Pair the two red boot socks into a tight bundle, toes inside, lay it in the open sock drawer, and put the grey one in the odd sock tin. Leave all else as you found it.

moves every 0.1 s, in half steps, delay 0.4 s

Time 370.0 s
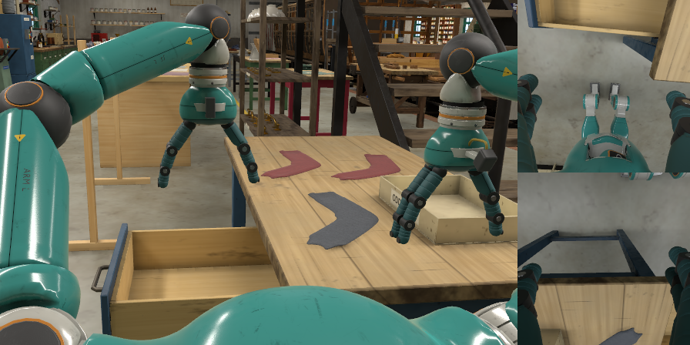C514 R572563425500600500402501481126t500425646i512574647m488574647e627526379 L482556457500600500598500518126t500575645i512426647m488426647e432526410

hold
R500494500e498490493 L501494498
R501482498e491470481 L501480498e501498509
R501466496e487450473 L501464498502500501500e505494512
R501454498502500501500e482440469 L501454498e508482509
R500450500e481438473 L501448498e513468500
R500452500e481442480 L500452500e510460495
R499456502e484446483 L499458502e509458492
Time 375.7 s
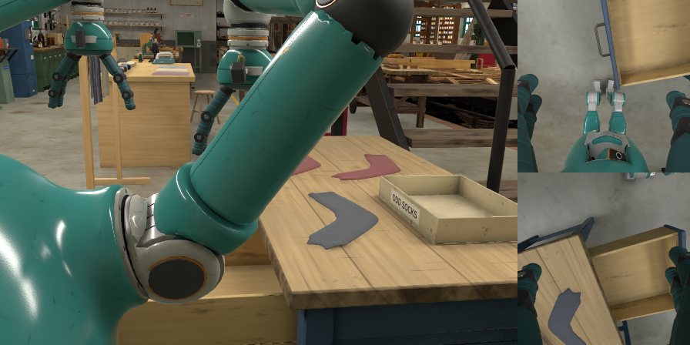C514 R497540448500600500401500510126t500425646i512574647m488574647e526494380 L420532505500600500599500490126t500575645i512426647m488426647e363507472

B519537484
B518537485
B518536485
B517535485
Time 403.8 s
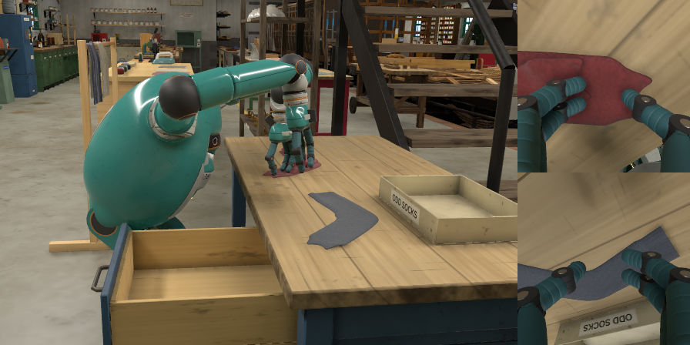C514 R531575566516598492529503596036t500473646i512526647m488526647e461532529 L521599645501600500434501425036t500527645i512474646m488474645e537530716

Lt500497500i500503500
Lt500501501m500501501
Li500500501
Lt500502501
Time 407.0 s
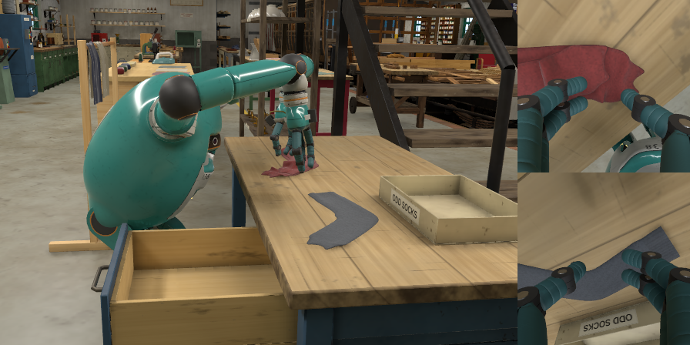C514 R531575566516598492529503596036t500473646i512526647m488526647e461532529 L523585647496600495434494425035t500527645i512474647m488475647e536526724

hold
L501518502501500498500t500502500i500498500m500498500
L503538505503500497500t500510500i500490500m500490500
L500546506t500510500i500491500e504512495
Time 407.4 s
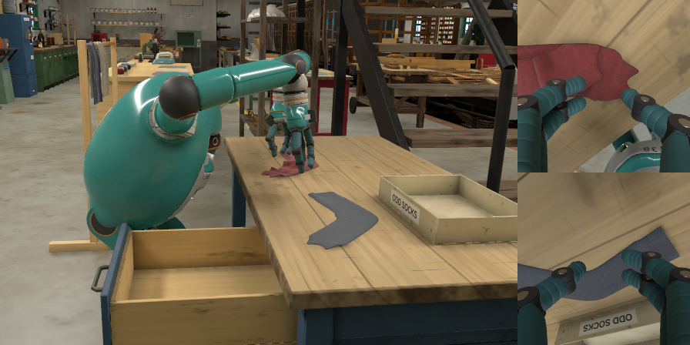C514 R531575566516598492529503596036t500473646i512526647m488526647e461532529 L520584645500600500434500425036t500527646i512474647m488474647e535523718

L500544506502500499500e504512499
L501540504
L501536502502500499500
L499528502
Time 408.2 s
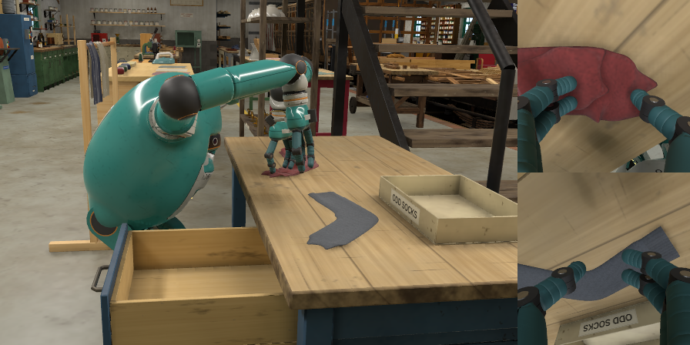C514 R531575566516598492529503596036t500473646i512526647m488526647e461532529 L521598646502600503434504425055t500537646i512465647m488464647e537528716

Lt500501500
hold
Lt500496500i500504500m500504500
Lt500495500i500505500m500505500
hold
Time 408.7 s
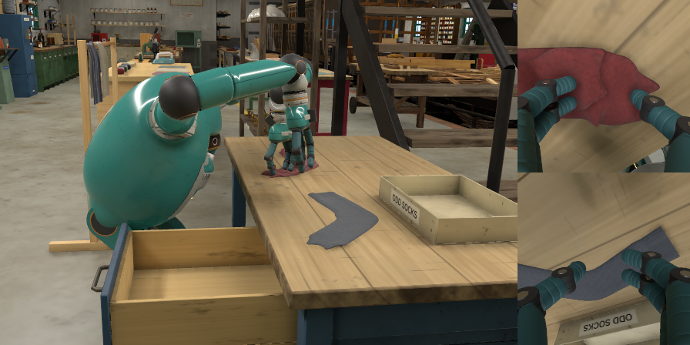C514 R531575566516598492529503596036t500473646i512526647m488526647e461532529 L521599646502600503434504425055t500536645i512464646m488464646e537529716

Lt500495500i500505500m500505500
Lt500495500i500505500m500505500
Lt500495500
Lt500495500i500505500m500505500
Lt500495500i500505500m500505500
Lt500495500
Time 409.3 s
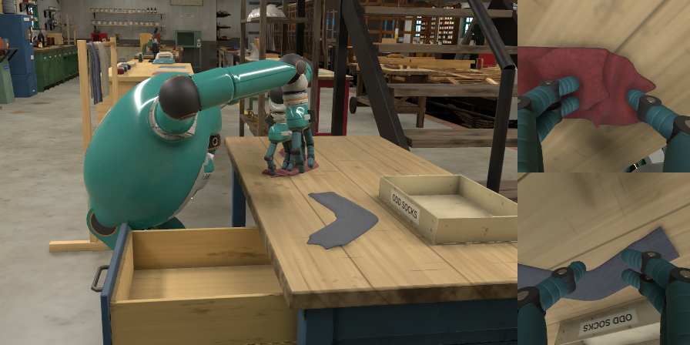C514 R531575566516598492529503596036t500473646i512526647m488526647e461532529 L521599646503600503434504425048t500532645i512468646m488467646e537529716

Lt500495500i500505500m500505500
Lt500495500
Lt500495500i500504500m500505500
Lt500496500i500504500
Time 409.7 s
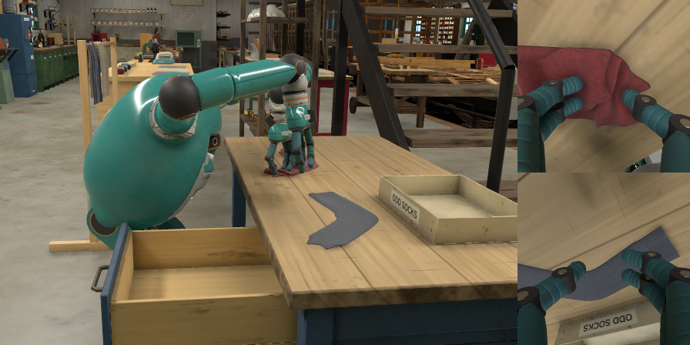C514 R531575566516598492529503596036t500473646i512526647m488526647e461532529 L521599646503600503434504425039t500527645i512472646m488471646e537529716

Lt500496500i500504500m500504500
Lt500496500i500504500m500504500
Lt500496500i500504500m500504500
Lt500496500i500504500m500504500
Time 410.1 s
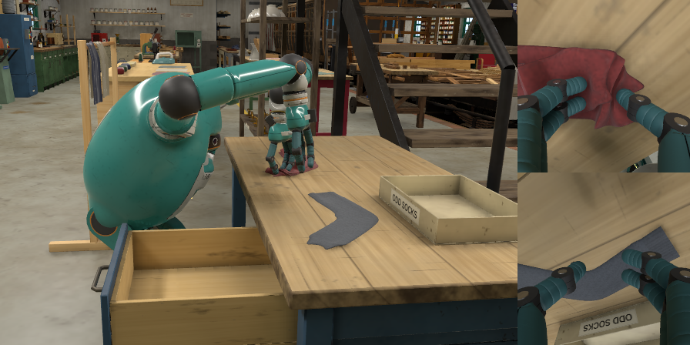C514 R531575566516598492529503596036t500473646i512526647m488526647e461532529 L521599646503600503434504425029t500521645i512475646m488474646e537529716

Lt500496500m500504500
Lt500496500i500504500m500504500
Lt500496500m500504500
Lt500496500i500504500m500499500
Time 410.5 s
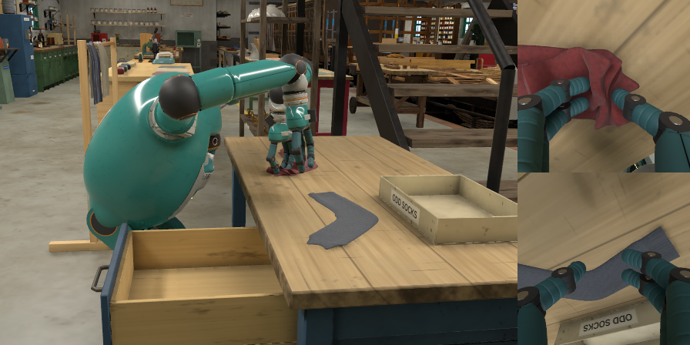C514 R531575566516598492529503596036t500473646i512526647m488526647e461532529 L521599646503600503434504425022t500517645i512478646m488477646e537529716

Lt500495500
Lt500495500i500504500
Lt500495500i500504501m500498501
Lt500495500
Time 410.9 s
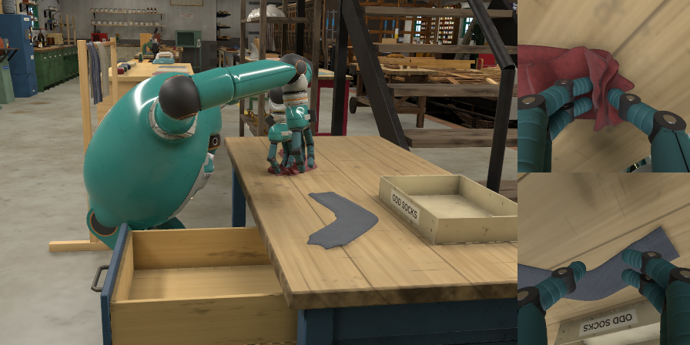C514 R531575566516598492529503596036t500473646i512526647m488526647e461532529 L521599646503600503434504425013t500512645i512482646m488481646e537529716

Lt500495500i500499500
Lt500498499i500501499m500499500
Lt500493496i500507498m500505499
Lt500496499i500503500m500503500
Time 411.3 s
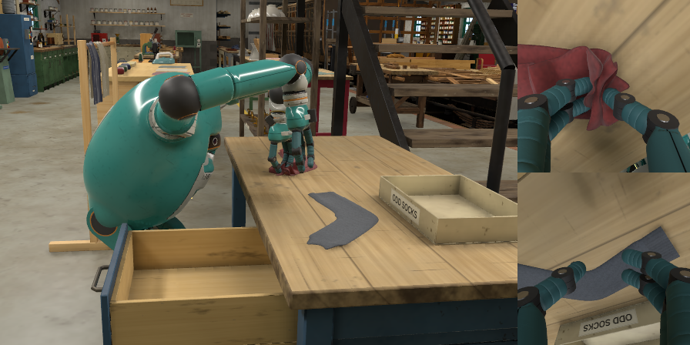C514 R531575566516598492529503596036t500473646i512526647m488526647e461532529 L521599646503600503434504425009t500507646i512483646m488480646e537529716

Lt500497500i500499500m500504500
Lt500501500
Lm500504500
hold
Li500499501m500504500
Lm500504500
Lm500501500
Lt500489495i500507498m500508498
Lt500480489i500514495m500515494
Lt500475484i500519492m500520492
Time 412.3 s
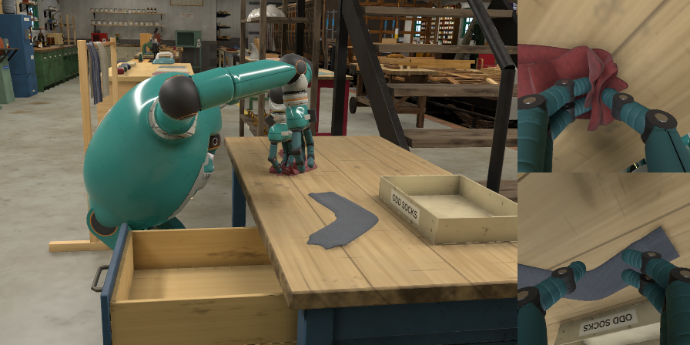C514 R531575566516598492529503596036t500473646i512526647m488526647e461532529 L521599646503600503434504425007t500506646i512482646m488482646e537529716

Lt500477485
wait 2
L504502501498500501500
L516486515488500511500
L530468532477500520500
L537458543474500523500
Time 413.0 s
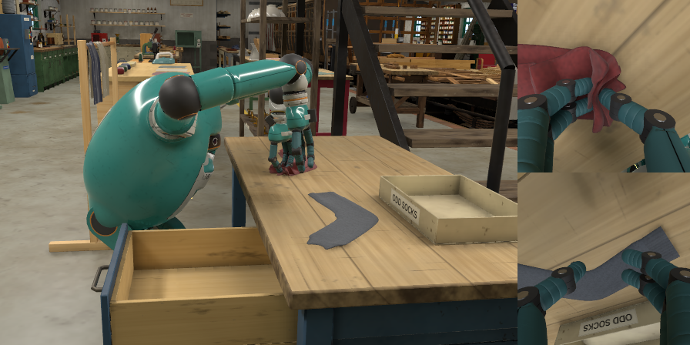C514 R531575566516598492529503596036t500473646i512526647m488526647e461532529 L521599646503600503434504425002t500503644i512484645m488483645e537529716

L537458543474500523500
L538466541474500523500
L540476541472500523500
L540490546472500523500
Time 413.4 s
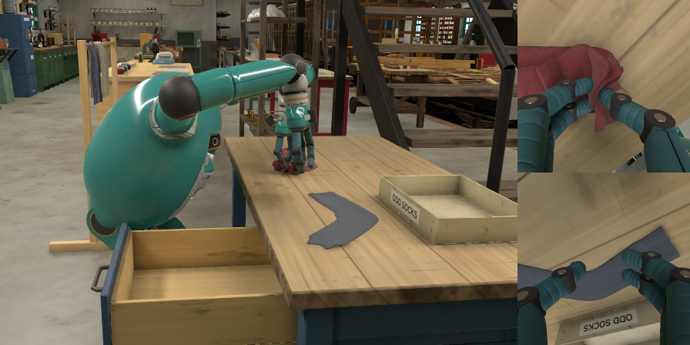C514 R531575566516598492529503596036t500473646i512526647m488526647e461532529 L525595651493599492435490425002t500503644i512484645m488484645e538531726

L541502550474500523500e478536573
L542510548474500523500
L542514548474500523500
L540516548477500522500
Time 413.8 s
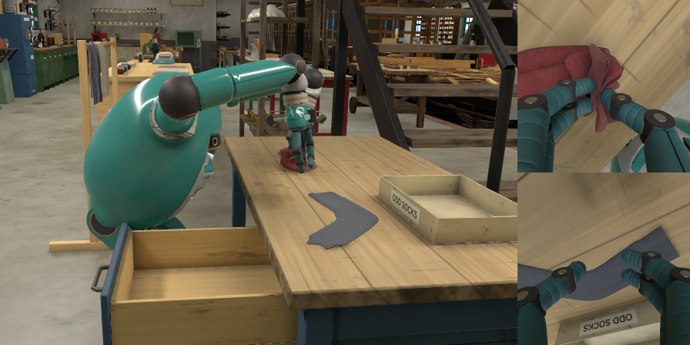C514 R531575566516598492529503596036t500473646i512526647m488526647e461532529 L533588660477593472439464430002t500503644i512485645m488485645e535537747

L537516545478498518500
L528512532483498514500
L517506520489500509500
L508502509
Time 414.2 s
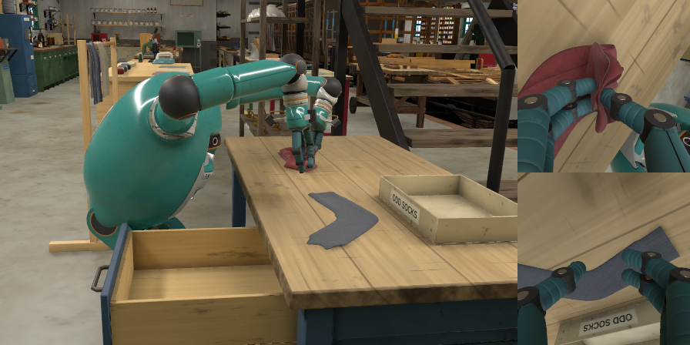C514 R531575566516598492529503596036t500473646i512526647m488526647e461532529 L540590670463582457446443438002t500503645i512485645m488485645e530546762

L501502502499500502500
hold
hold
hold
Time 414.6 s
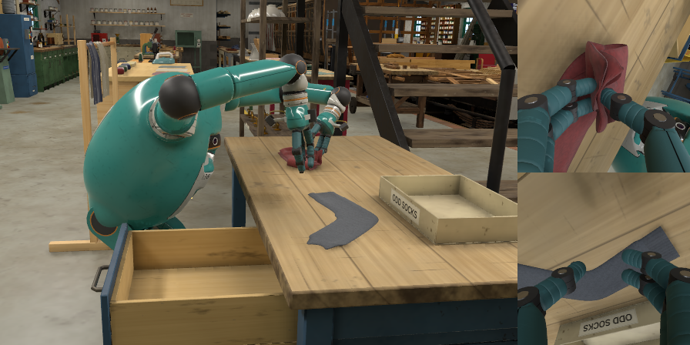C514 R531575566516598492529503596036t500473646i512526647m488526647e461532529 L546592677454571446453429447001t500504645i512485645m488485645e528552767

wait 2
Li500516494m500516494
Lt500488492i500510497m500510497
Lt500509498i500497500m500497500
Lt500522501i500488502m500488502
Lt500525501i500485502m500485502
hold
Lt500508500i500495500m500495500
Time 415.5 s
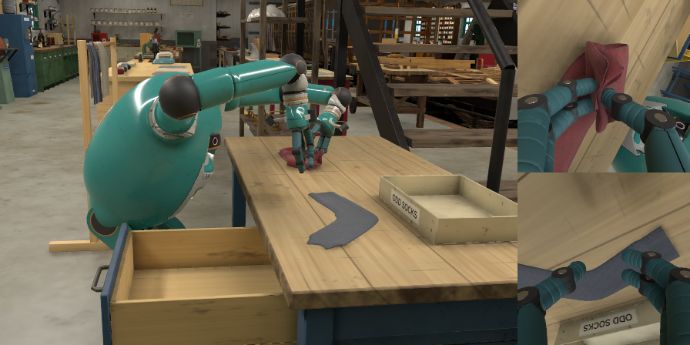C514 R531575566516598492529503596036t500473646i512526647m488526647e461532529 L546592677454571447454429447002t500504645i512485645m488485645e528553767

Li500499500m500499500
L503498503t500499500
L518492518506500495500
L530482532512500489500
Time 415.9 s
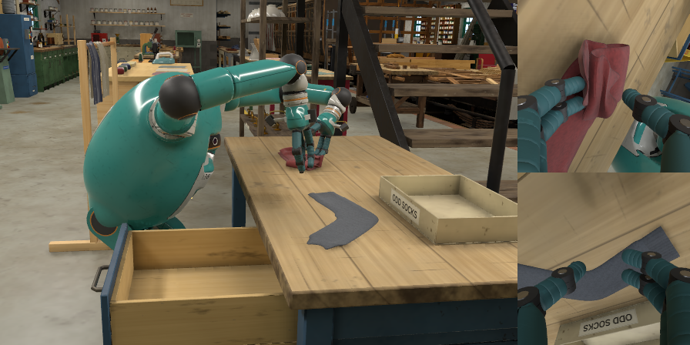C514 R531575566516598492529503596036t500473646i512526647m488526647e461532529 L546592677454571447454429447038t500528645i512473646m488473647e528553767

L526468531517500486500
L515458519520500483500
Re498500499 L500452500523500480500e502448486
L488452486525502478500
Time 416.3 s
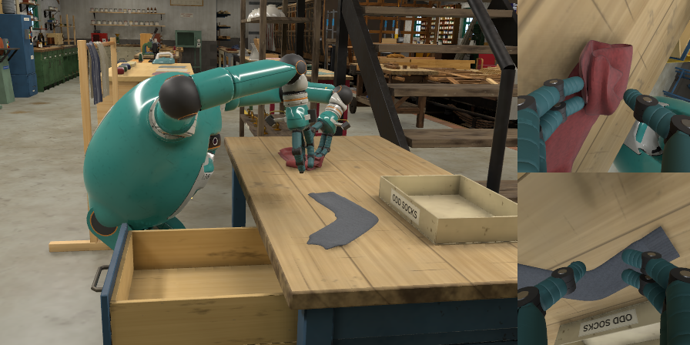C514 R531575566516598492529503596036t500473646i512526647m488526647e461532529 L548591679455572448453431445041t500529645i512472646m488472647e527552767

L476462476525502478500
L470480470526500477500
L467492465526500477500
L466498462525500478500
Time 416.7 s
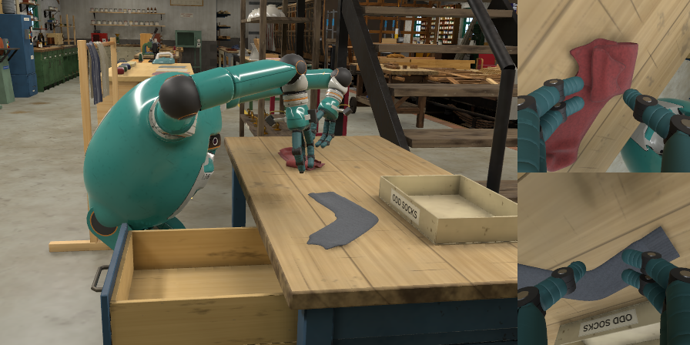C514 R531575566516598492529503596036t500473646i512526647m488526647e461532529 L551582683467586461444449435040t500529645i512472646m488472647e527543766

L465502464525500478500
L463502464526500477500
L466504462526500477500
L466508462528500477500
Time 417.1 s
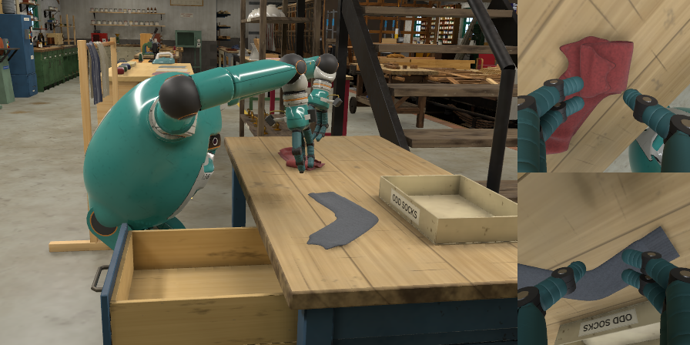C514 R531575566516598492529503596036t500473646i512526647m488526647e461532529 L545578676482596479437473428040t500529645i512472646m488472647e530534759

L469516465525500478500
L471522470522500482500e504476424
L479520479517500486500
L488516486509500490500
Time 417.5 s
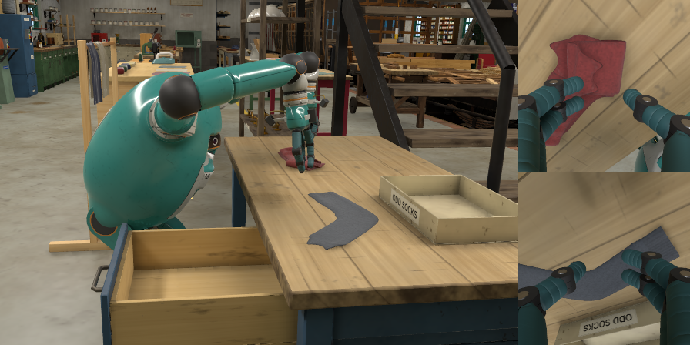C514 R531575566516598492529503596036t500473646i512526647m488526647e461532530 L538579668500600499434499425040t500529645i512472646m488472647e533527745

hold
L498502499
hold
hold
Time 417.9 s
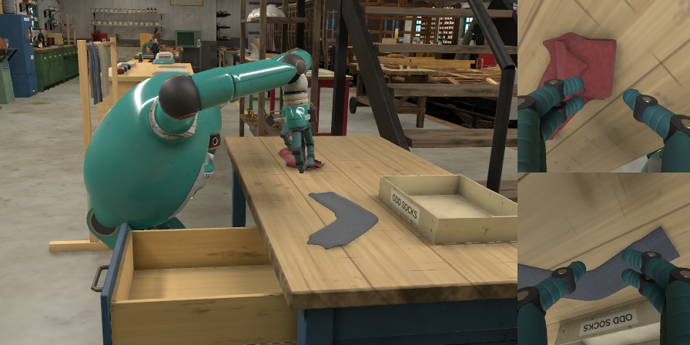C514 R531575566516598492529503596036t500473646i512526647m488526647e461532530 L533583663512598514436519426040t500529645i512472646m488472647e535522729

L511534505
L519566512
L519570514
L512554510
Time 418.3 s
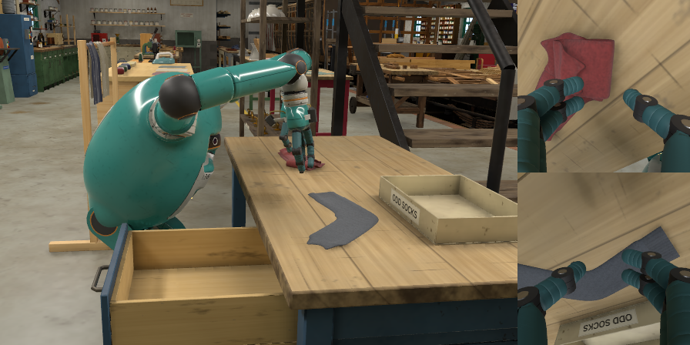C514 R531575566516598492529503596036t500473646i512526647m488526647e461532530 L533583662513598515436520426040t500529645i512472646m488472647e535522727

L505536504
L502520501
L502510501
L502508501502500501500
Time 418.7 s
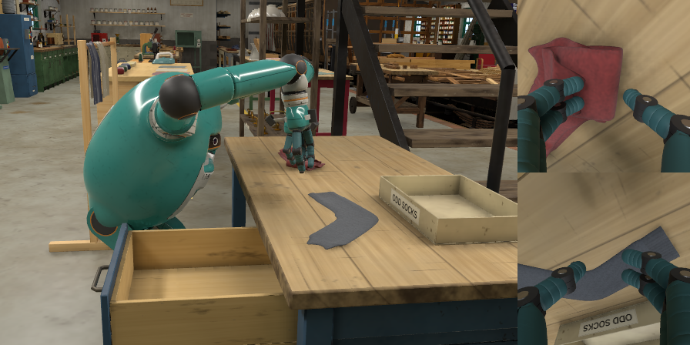C514 R531576566516598492529503596036t500473646i512526647m488526647e461532529 L536594664513598515436520426040t500529645i512472646m488472647e537528729

Lt500502501
hold
Lt500498501i500504500m500504500
Lt500497501i500505500m500505500
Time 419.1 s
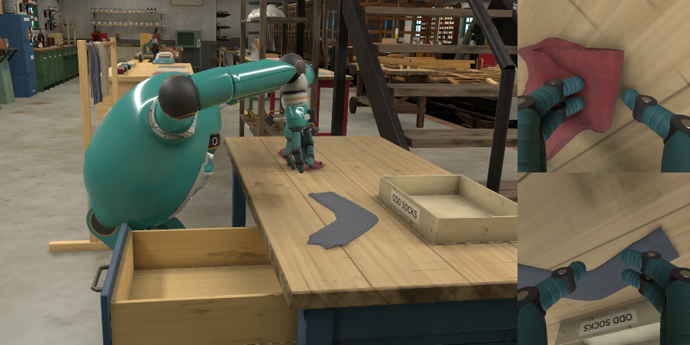C514 R531575566516598492529503596036t500473646i512526647m488526647e461532529 L536598665513598514436520426039t500528645i512472646m488472647e538531729

Lt500496501m500505500
L503510503t500496500i500505500m500505500
Lt500495500i500505500m500505500
Li500505500m500505500
L501508502t500496500i500505500m500506500
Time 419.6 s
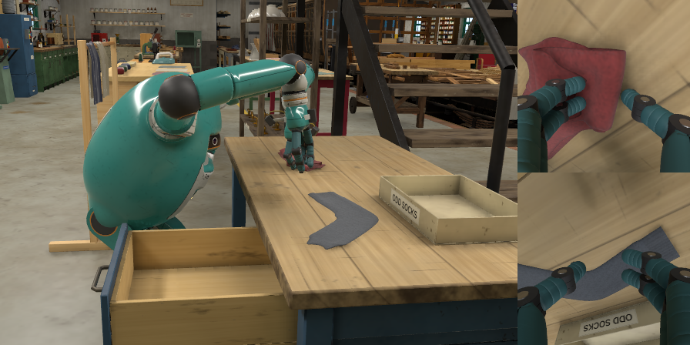C514 R531575566516598492529503596036t500473646i512526647m488526647e461532529 L536598664513598515436520426036t500527645i512473646m488474647e538531729

Lt500496501i500505500m500506500
Li500505500m500506500
Lt500495500i500506500m500507499
Lt500494500m500508499
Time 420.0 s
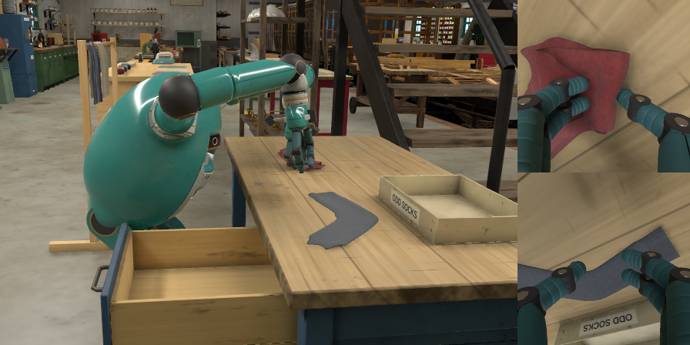C514 R531575566516598492529503596036t500473646i512526647m488526647e461532529 L536598665513598515436520426028t500522645i512477647m488478647e538531729

Lt500494500i500502500
Lt500494500i500501499m500502499
Lt500494499m500502499
Lt500493499
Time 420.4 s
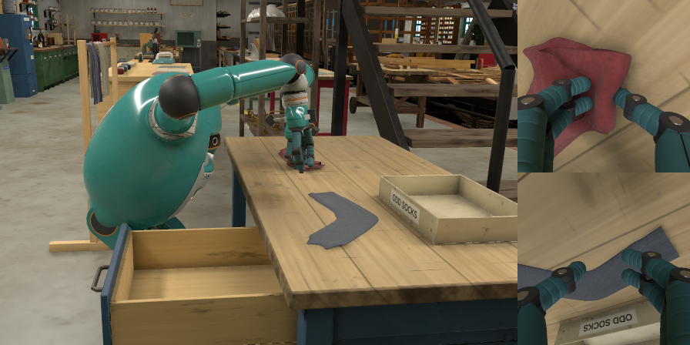C514 R531575566516598492529503596036t500473646i512526647m488526647e461532530 L536598665514598515436521426022t500519646i512479647m488481648e538531729

Lt500493499i500501500
Lm500503499
Lt500494499i500501500
Lt500494497i500505499m500507498
Lt500485492i500513496m500515495
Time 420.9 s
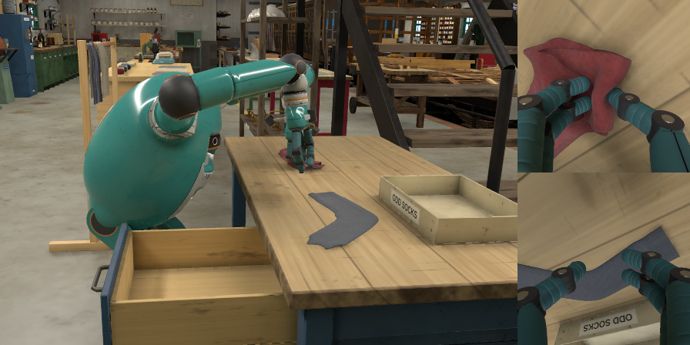C514 R531575566516598492529503596036t500473646i512526647m488526647e461532529 L537599665514598516436521426015t500511646i512478647m488481648e538531729

Lt500477486i500520493m500522491
Lt500478486i500520492m500523490
Li500517494m500522491
Lt500481488
L499504502497500503500
L509492511487492509500
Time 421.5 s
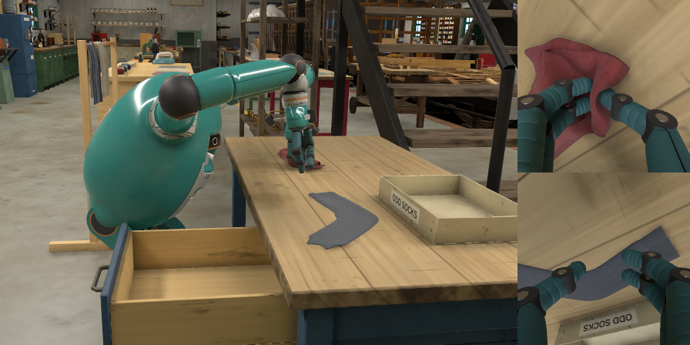C514 R531575566516598492529503596036t500473646i512526647m488526647e461532530 L537599665514598516436521426005t500503643i512481646m488483647e538531729

L519478520478486516500e490500568
L525468528473482519500
L525464528471482518500
L523464526473482519500
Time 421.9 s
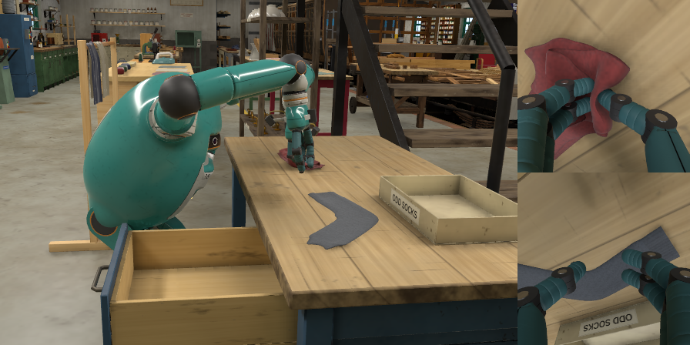C514 R531575566516598492529503596036t500473646i512526647m488526647e461532530 L537598665513598514436519425002t500503643i512483645m488484646e538531729

L523468526474482517500
L518474529474480515500t500480487
L512482531475478513500
L501492532477476508500
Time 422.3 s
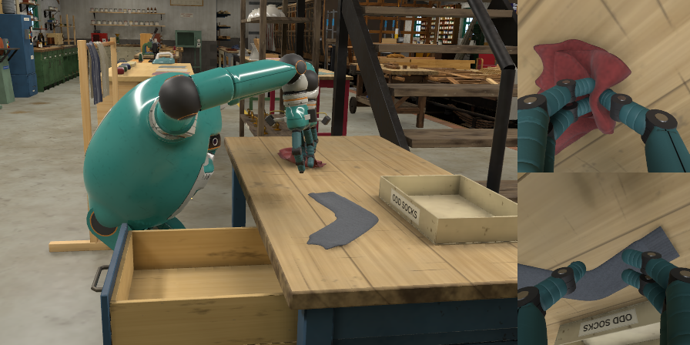C514 R531575566516598492529503596036t500473646i512526647m488526647e461532529 L542592671499600495446495416001t500503643i512484645m488485646e535532746

L494502534477474506500
L490506533478472504500
L489508534478470504500
L489508534478470504500
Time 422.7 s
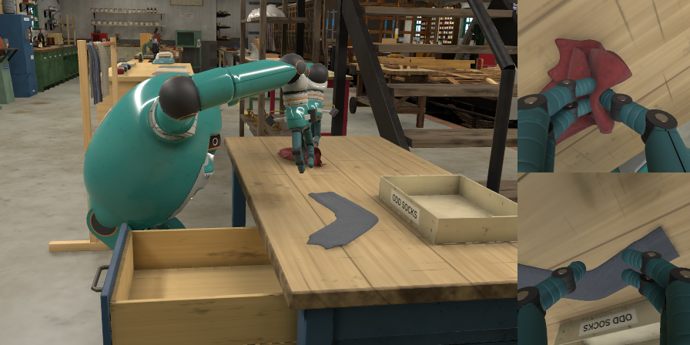C514 R531575566516598492529503596036t500473646i512526647m488526647e461532529 L545587677491596475461473412001t500503643i512485645m488485646e529535761

L488508534479472502500
L488508534479472502500
L489508534476470503500
L489508534476470503500
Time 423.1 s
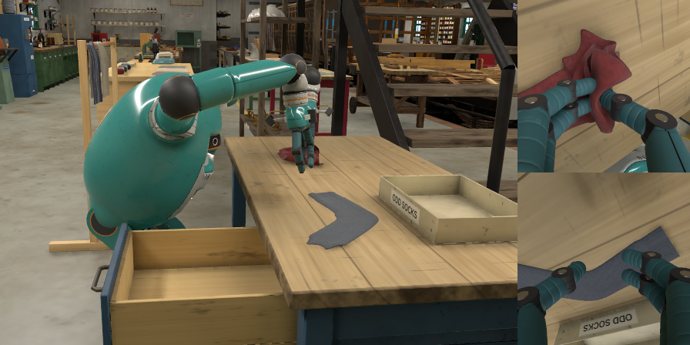C514 R531575566516598493529503596036t500473646i512526647m488526647e461532529 L543588684496590457481457411001t500503643i512485645m488485646e518537776

L489508534479472502500
L488510532480472502500
L489508528480474502500
L494506521485482502500
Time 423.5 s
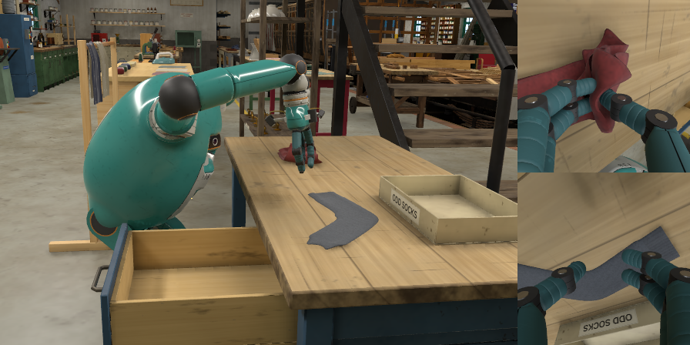C514 R531575566516598493529503596036t500473646i512526647m488526647e461532529 L540589691506582443501443418001t500503643i512485644m488485646e503537789

L496504513491488501500
L498502508496494501500
hold
hold
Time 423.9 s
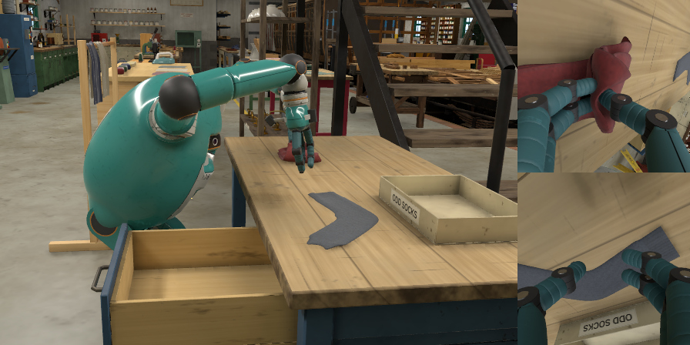C514 R531575566516598492529503596036t500473646i512526647m488526647e461532529 L538591697517574434516432428001t500503643i512486644m488485646e487535796

hold
R512500541501500502500t500509500i500492500m500491500
R527502583501498504500t500512500i500488500m500488500
R533502598501496504500t500512500i500488500m500488500
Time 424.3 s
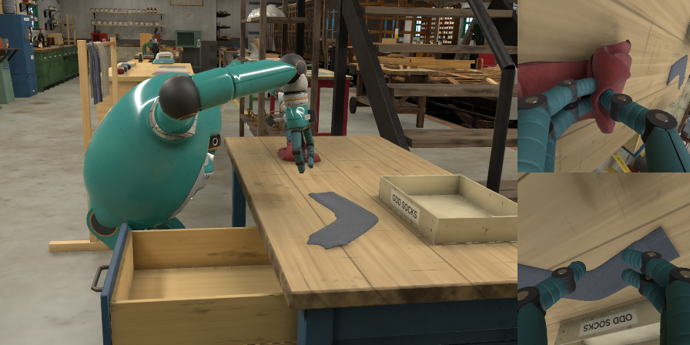C514 R531575566516598492529503596036t500473646i512526647m488526647e461532529 L538591699520571432520429432000t500503643i512486644m488485646e483534797

R531502597503498503500t500503499i500498499m500497499
R529502597503498503500t500511496i500492497m500491497
R530502595503498505500t500502499i500498499m500498499
R531502595503498505500t500510497i500491498m500492498e585502557
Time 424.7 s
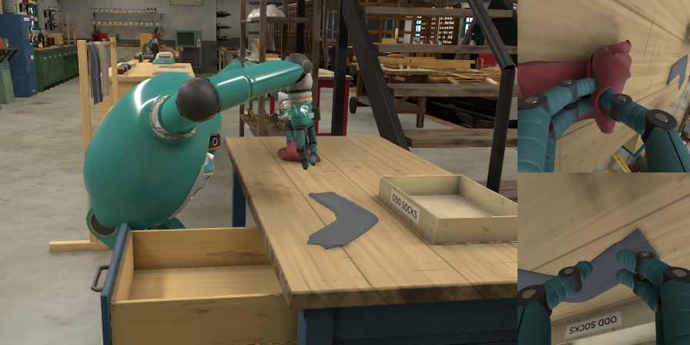C514 R535576578514599493527503596019t500482646i512519647m488518647e470534531 L538591699520571432520429432000t500503643i512486644m488485646e483534797

R531502597503498505500t500515492i500487495m500488495e579494564
R531502597503498503500t500520489i500484493m500484493e569482569
R531502595503498503500t500494503i500504502m500504502e563482574
R530502595501498502500t500492505m500506503e560490577 L500500500
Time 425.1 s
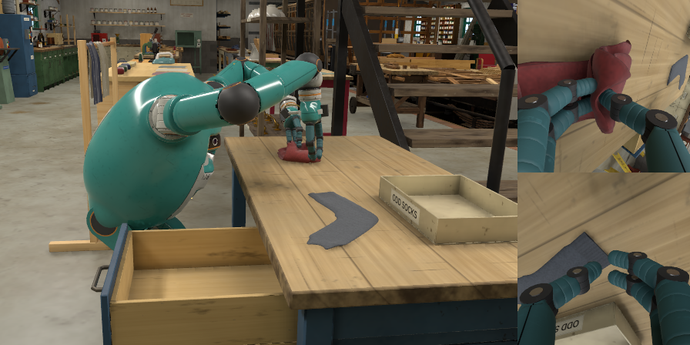C514 R541576599510599495526502597006t500489644i512512645m488512645e491537541 L538591699520571432520429432000t500503643i512486644m488485646e483534797

R529502597503498503500t500489506i500507504m500507504e551484578
R531502595503498505500t500498501i500501501m500501501e544478582
R531500595503498505500t500506498i500495499m500495499
R531502595503496503500t500499501i500500501m500500501
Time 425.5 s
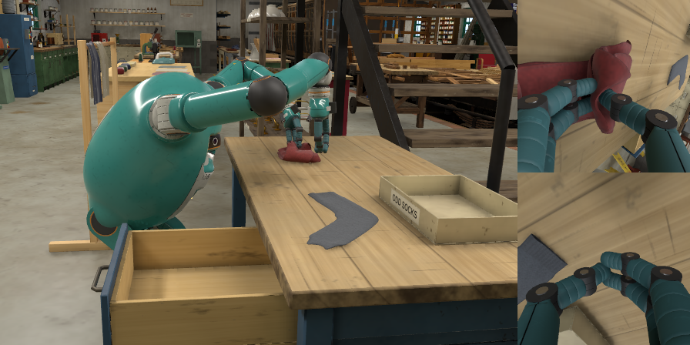C514 R548576620507600496525502597000t500496641i512507644m488506644e507534556 L538591699520571432520429432000t500503643i512486644m488485646e483534797

R531504595m500502501
R531502595501498502500t500495502i500503501
R527502596503498503500
R521508596
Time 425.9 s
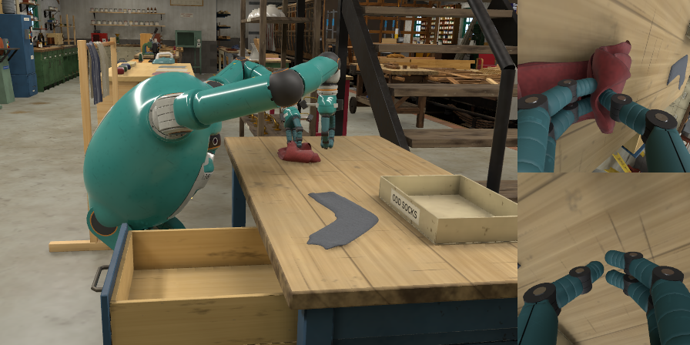C514 R555577642503600498523501597000t500493643i512508645m488508645e518531575 L538591699520571432520429432000t500503643i512486644m488485646e483534797

R513514594502498501500
R502516590
R493518584
R491516562
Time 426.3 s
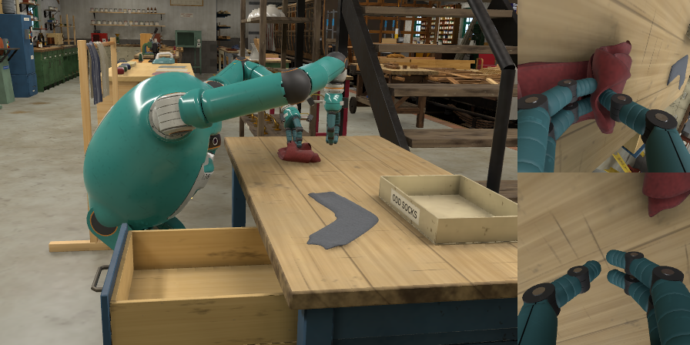C514 R561577663500600499521500598005t500488646i512511647m488511647e525531597 L538591699520571432520429432000t500503643i512486644m488485646e483534797

R495512538
R499506518
hold
hold
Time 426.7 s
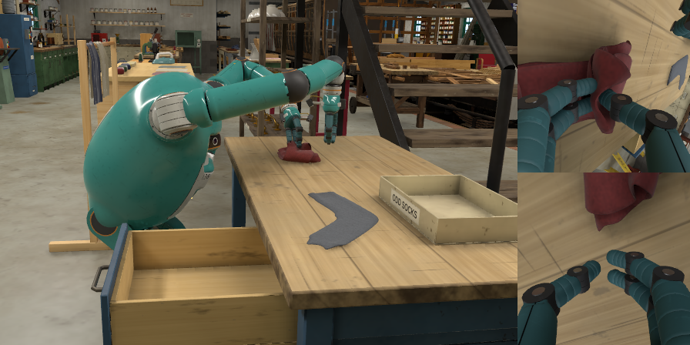C514 R561581682500600500520500598006t500488646i512511647m488511647e525533616 L538591699520571432520429432000t500503643i512486644m488485646e483534797

hold
R500528487t500505500i500495500m500495500
R499556477
R498566472t500505500i500495500m500494500
R494558477t500503499i500498499m500497499
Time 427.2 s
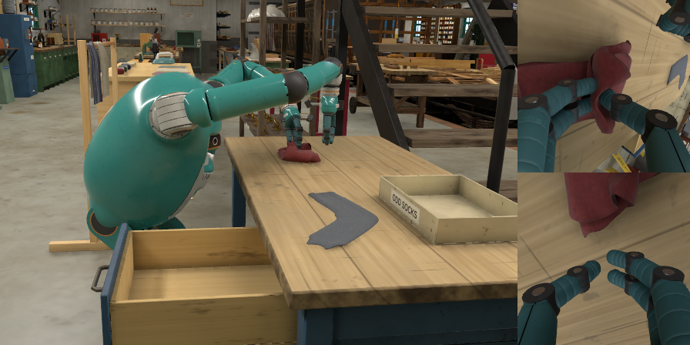C514 R561582686500600500520500598006t500488646i512511647m488511647e524534621 L538591699520571432520429432000t500503643i512486644m488485646e483534797

R488540486t500511495i500492496m500491496e505506478
R479522494t500519490i500485493m500485493e498476487 Le499500502
R474506503499498502500t500523485i500481490m500481490e485436500
R473502500499500502500t500521486i500483491e478412512
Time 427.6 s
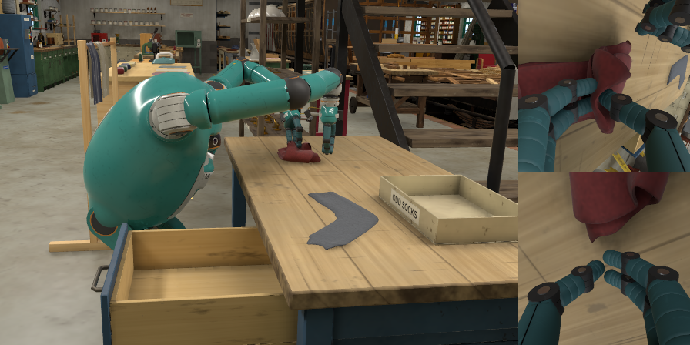C514 R561590682500600500520500598000t500492646i512507647m488507647e526539616 L538591699520571432520429432000t500503643i512486644m488485646e483534797

R475498499t500520487e477426508
R475498499e482452503
R477502499e486466504
R483500501e488472505
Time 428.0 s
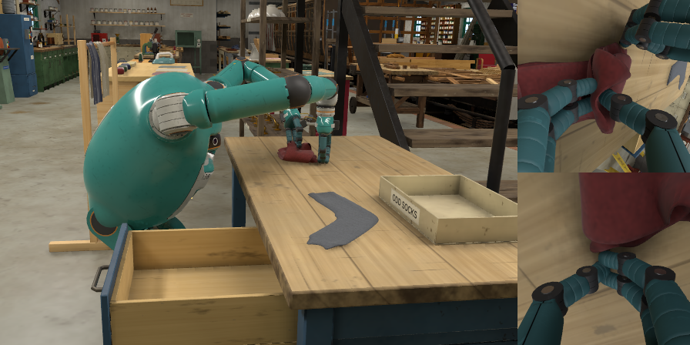C514 R557598680500600500520500598000t500498643i512502645m488502645e526534613 L538591699520571432520429432000t500503643i512486644m488485646e483534797

R498498501e494488505
R511496499e498498506
R526488496e501504502
R538474491
